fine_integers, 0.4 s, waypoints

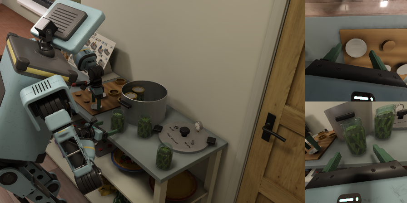R 375 -21 52, 90 39 -21, 39 -92 -2, 98. L 398 245 43, 0 0 -100, 0 100 0, 84. Base. Camera -151 -1441 1082, 42 76 -49, 89 -44 7
37521,-2144,5248,-22109,-4381,-17851,9801,39811,24512,4326,21,31401,42,8428,0,0,0

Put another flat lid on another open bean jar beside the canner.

37517,-2145,5266,-22104,-4381,-17856,9801,39714,24520,3400,19,31387,47,8428,-12,-1,0
